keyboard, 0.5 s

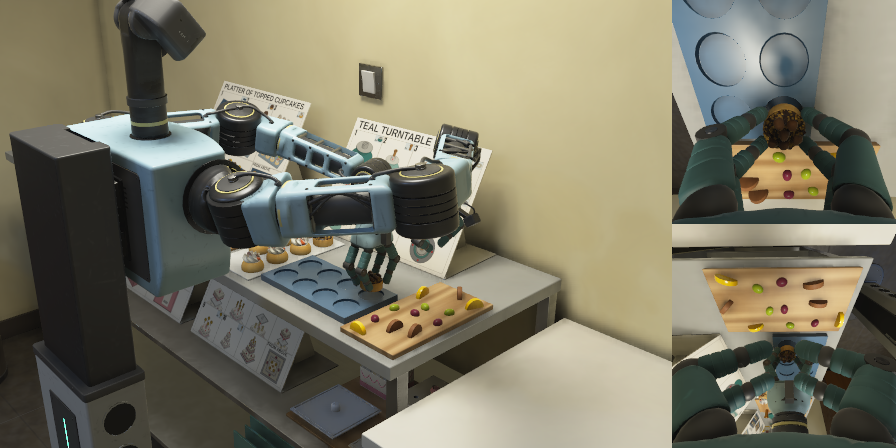R 163 608 1388, -18 96 21, -75 0 -66, 18, tips 19 -17 109, 19 17 109, -19 17 109, -19 -17 109. L 64 722 1489, 0 100 0, 75 0 66, 33, tips 19 25 131, 19 -25 131, -19 -24 131, -19 24 131. Base. Camera 774, -1 37 93, 100 1 0

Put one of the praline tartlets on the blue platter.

L> a1 f5 w1 x15
